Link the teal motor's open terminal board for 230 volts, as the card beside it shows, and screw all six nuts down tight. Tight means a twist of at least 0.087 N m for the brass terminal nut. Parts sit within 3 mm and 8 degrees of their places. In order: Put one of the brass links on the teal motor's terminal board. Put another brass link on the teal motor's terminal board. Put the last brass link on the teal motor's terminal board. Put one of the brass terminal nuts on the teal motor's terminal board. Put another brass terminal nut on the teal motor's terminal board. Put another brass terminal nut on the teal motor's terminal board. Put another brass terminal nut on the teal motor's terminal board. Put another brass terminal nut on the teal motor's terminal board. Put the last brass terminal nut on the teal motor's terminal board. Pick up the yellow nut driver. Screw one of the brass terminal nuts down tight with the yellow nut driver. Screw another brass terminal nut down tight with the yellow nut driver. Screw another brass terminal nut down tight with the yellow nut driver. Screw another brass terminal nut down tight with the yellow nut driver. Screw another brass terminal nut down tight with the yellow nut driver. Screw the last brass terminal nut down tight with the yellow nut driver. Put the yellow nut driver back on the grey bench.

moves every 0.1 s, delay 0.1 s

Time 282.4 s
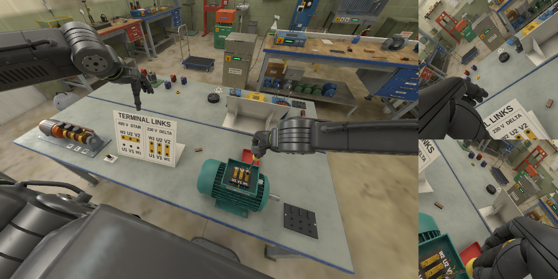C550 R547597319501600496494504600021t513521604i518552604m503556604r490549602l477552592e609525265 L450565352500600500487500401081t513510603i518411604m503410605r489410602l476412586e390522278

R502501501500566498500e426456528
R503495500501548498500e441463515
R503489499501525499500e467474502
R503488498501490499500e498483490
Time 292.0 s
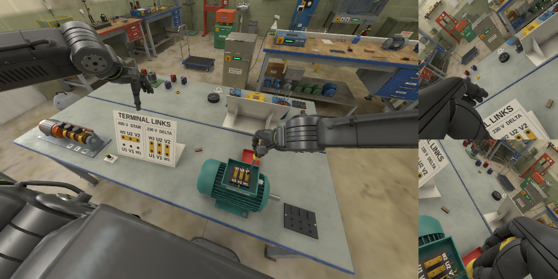C550 R547596318498600496485503599021t513521604i518553605m503556604r489549601l477552592e609516260 L450565352500600500487500401081t513510603i518411604m503410605r489410602l476412586e390522278

R501499500501453501500e518527495
R500499500501453502500e525554499
R501500499500451502500
R503500497500444502500
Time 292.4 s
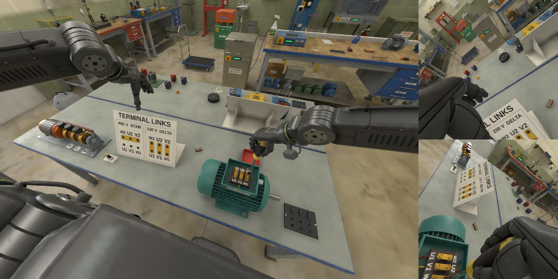C550 R547596318501600496427503569021t513521604i518553605m503556604r489549601l477552592e615523257 L450565351500600500487500401081t513510603i518411604m503410605r489410602l476412586e390522278

R503501497500438502500
R502500497500433502500e483535529
R500501498499435502500
R499503498499453501500
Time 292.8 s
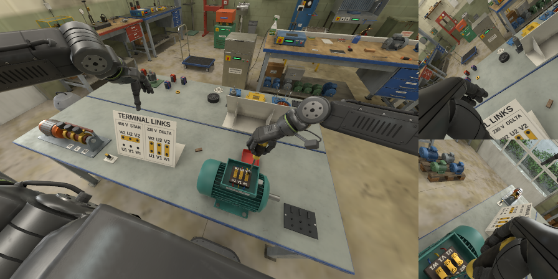C550 R548596318502600497400502506021t513521604i518553605m503556604r489549601l477552592e615540263 L450565351500600500487500401081t513510603i518411604m503410605r489410602l476412586e389522278

R499506498499479501500
R500505498500514500500
R501503498500543499500
R501502498500561499500e524484470
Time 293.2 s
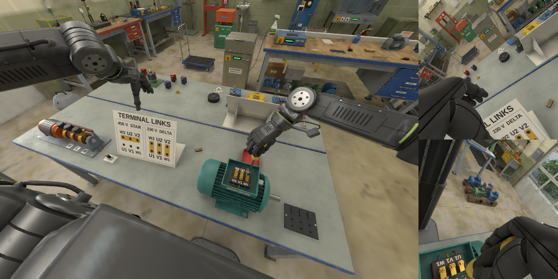C550 R548597318502600497404501472021t513521604i518553605m503556604r489549601l477552592e612544268 L450565351500600500487500401081t513510603i518411604m503410605r489410602l476412586e390522277

R501502499500567500500
R499502499501564501500t500527490i499489496m501487495r500499500
R499502500501559501500e500457486
R498502499501555501500e491455495
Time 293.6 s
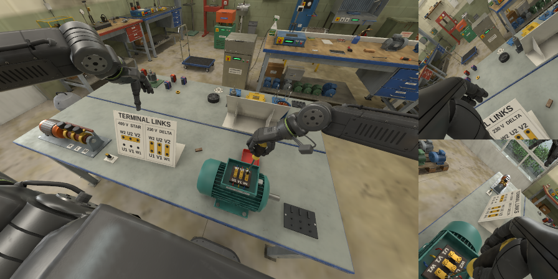C550 R548598319502600496406503534021t513521604i518552604m503556604r489549601l477552592e618536259 L450565352500600500487500401081t513510603i518411604m503410605r489410602l476412586e389522279

R499502499500553501500
R499502498500553501500
R500502500501557501500e489500515
R501501501502563501500
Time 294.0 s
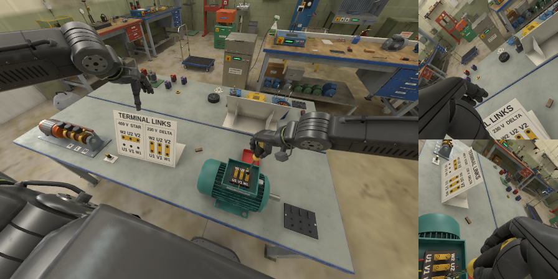C550 R548598318499600496453503588020t512521604i518552604m504556604r489550602l477552592e616525258 L450565352500600500487500401081t513510603i518411604m503410605r489410602l476412586e390522278

R501501501502567500500e470500534
R500502501501569500500e453483539
R500502500501569500500e435464538
R500501500501568499500e422453532
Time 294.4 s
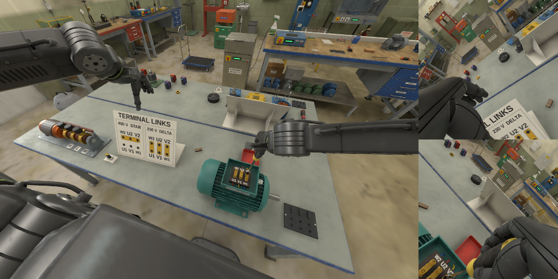C550 R547598319496600498526502597020t512521604i518552604m504556604r489550602l477552592e607524267 L450565352500600500487500401081t513510603i518411604m503410605r489410602l476412586e389522278

R501495499501552498500e433456518
R501487500501528498500t502527490m501487495e459466504
R502485498501493499500e494478490
R502490497500463500500e522489480
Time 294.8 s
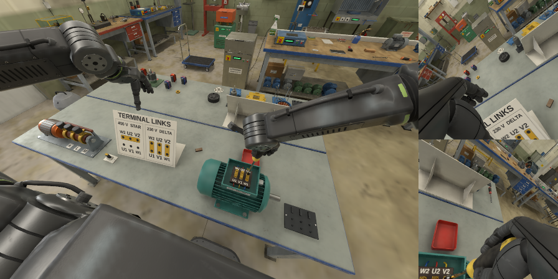C550 R548597319497600501576502565021t512521604i518552604m504556604r489550602l477552592e586510274 L450565351500600500487500401081t513510603i518411604m503410605r489410602l476412586e390521277

R502495496500443500500e538497474
R501497496500434501500e552509469
R500498497500431501500e559524468
R500499497500431501500e556531469
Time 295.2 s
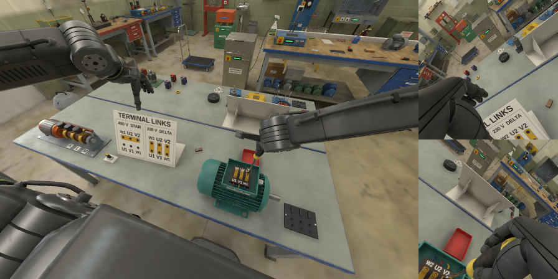C550 R548594319497600499545502590021t512521604i518552604m504557605r489550602l477552592e596508267 L450565351500600500487500401081t513510603i518411604m503410605r489410602l476412586e390521278

R500499497501437501500
R501498497501444501500t503527490r500498499
R501497498501449501500e513509490
R501497499501452501500
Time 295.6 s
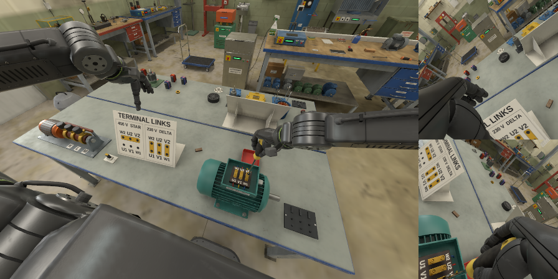C550 R547595318499600496461504592021t512521604i518552604m504557605r489550602l477552592e610515258 L450565351500600500487500401081t513510603i518411604m503410605r489410602l476412586e389522278

R501497500501452502500
R501498499500450502500
R502498498500443502500
R502499497500437502500e495544523
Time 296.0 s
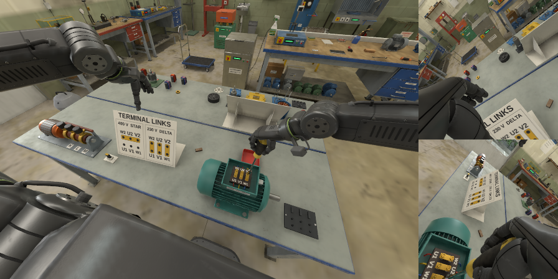C550 R548594318502600496417503556021t513521604i518553604m504556605r489549602l477552592e616525257 L450565351500600500487500401081t513510603i518411604m503410605r489410602l476412586e390522278

R502498497499433502500
R500498498499436502500
R499498498499456502500e478514527
R499499498500477501500
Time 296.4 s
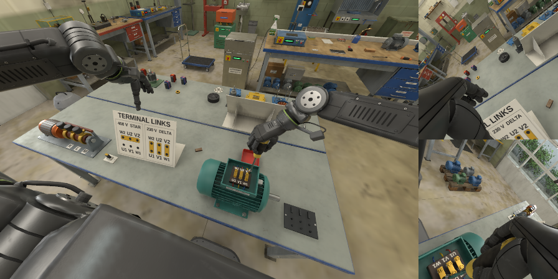C550 R548593318502600497401502485021t513521604i518553604m504556605r489549601l477552592e612538266 L450565351500600500487500401081t513510603i518411604m503410605r489410602l476412586e389522278

hold
hold
hold
R502506498501500500500
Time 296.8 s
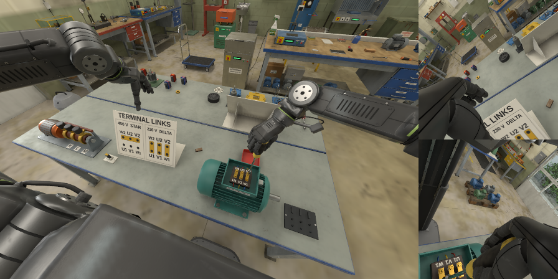C550 R548593317502600498406501465021t513521604i518553604m504556605r489549601l477552592e610540269 L450565351500600500487500401081t513510603i518411604m503410605r489410602l476412586e390522277

R502513498502500500500
R501514498
R501511498502504500500
R500505498501523500500e511497488
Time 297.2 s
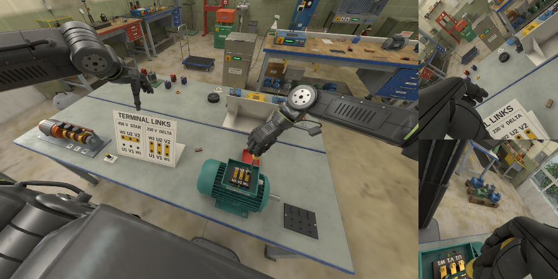C550 R548597317502600499406502465021t513521604i518553604m504556605r489549601l477552592e610542269 L450565351500600500487500401081t513510603i518411604m503410605r489410602l476412586e390522278

R500502498501544500500e520489476
R500502498500561500500e522479470
R499502499500566501500e515467473
R499502499501562501500
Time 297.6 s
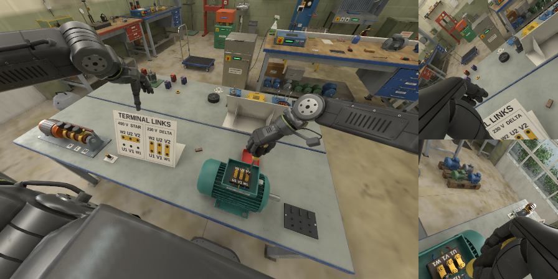C550 R548598318503600499400503505021t513521604i518552604m504556604r489549601l477552592e615538263 L450565351500600500487500401081t513510603i518411604m503410605r489410602l476412586e390522278

R498502500501555501500
R498502499500549501500e488460496
R498502498500548501500e495488500
R499502499500550501500e503514504
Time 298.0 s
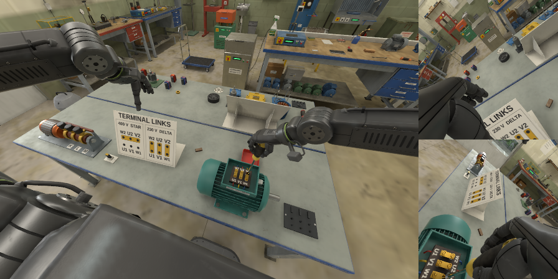C550 R547598318502600498426503567021t513521604i518552604m504556604r489549601l477552592e614523258 L450565352500600500487500401081t513510603i518411604m503410605r489410602l476412586e390522279

R501501501501556501500
R502501503502562500500
R502501503502566500500e470500533
R500501502501568500500e452478538
